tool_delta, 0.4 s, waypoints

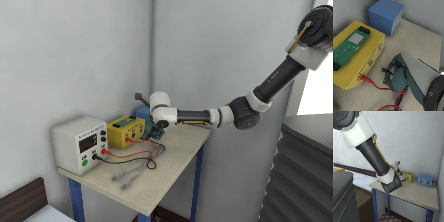R -76 413 782, -45 89 -9, 37 27 89, 1, tips 18 34 107, 19 55 108, 6 45 63, -10 42 56, -22 42 51. Camera 442, 1 33 94, 100 -4 0

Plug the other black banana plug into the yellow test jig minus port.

R524501508499503502499t502520487i504483489m500499501r500500501l500500500
